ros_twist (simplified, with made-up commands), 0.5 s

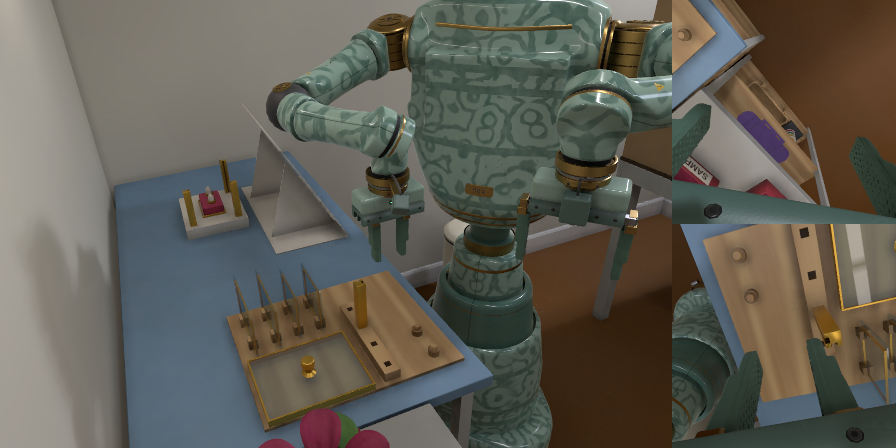R 466 -71 198, -1 0 -100, 76 -64 -1, 36. L 499 210 275, 0 0 -100, 0 100 0, 110. Base. Camera 1160 239 685, -75 -44 -49, -48 88 -6

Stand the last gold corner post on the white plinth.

right_twist: {linear: {x: 0.000, y: 0.001, z: 0.000}, angular: {x: 0.00, y: 0.00, z: 0.00}}
right_gripper: {position: 0.036}
left_twist: {linear: {x: 0.000, y: 0.000, z: 0.000}, angular: {x: 0.00, y: 0.00, z: 0.00}}
left_gripper: {position: 0.110}
cmd_vel: {linear: {x: 0.025, y: -0.062}, angular: {z: 0.000}}
